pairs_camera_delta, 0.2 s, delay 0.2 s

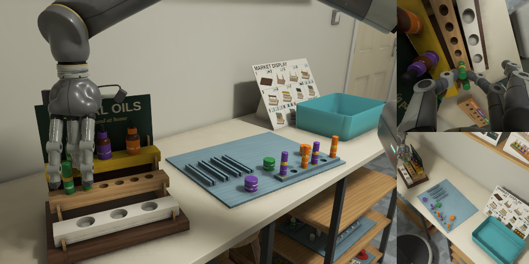R -251 58 703, 0 95 30, 9 30 -95, 13, tips 0 -20 176, 30 94 177, 0 16 178, -30 95 176. Base. Camera 475, 0 -94 -34

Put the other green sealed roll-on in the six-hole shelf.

position x=+0 y=+1 z=+0 rotation rx=+0.0 ry=+0.0 rz=+0.0 grip=-13 thumb thumb_x=+0 thumb_y=+11 thumb_z=-4 index index_x=+0 index_y=+0 index_z=+0 middle middle_x=+0 middle_y=-15 middle_z=-5 ring ring_x=+0 ring_y=+0 ring_z=+0 | base forward=+0 left=+0 turn_left=+0.0
